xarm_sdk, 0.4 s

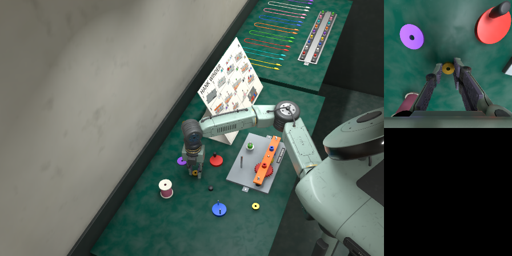R 711 157 23, 0 0 -100, -73 -68 0, 25. Base. Camera -140 713 1361, 57 -38 -73, -60 -80 -6
arm.set_servo_cartesian([711.1, 156.7, 22.7, -179.9, 0.1, -47.2])
arm.set_gripper_position(176)
base.move(0.0, 0.0, 0.0)

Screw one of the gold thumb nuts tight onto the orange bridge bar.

arm.set_servo_cartesian([702.9, 126.2, 48.2, -180.0, 0.1, -46.1])
arm.set_gripper_position(0)
